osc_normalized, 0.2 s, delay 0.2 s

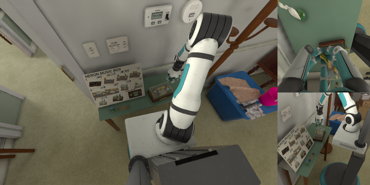R 488 -233 116, -2 1 -100, -59 81 2, 10, tips 0 -15 145, 12 -4 144, 8 10 145, -7 10 145, -12 -4 144. Camera 5 171 915, 46 -10 -88, -21 -98 0

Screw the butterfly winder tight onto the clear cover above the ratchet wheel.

[-0.096, 0.267, 0.039, 0.021, 0.016, 0.203, 1.00, 0.000, 0.000, 0.000, 0.000, 0.000, 0.000, 0.000, 0.000, 0.000, 0.000, 0.000, 0.000, 0.000, 0.000, 0.000]
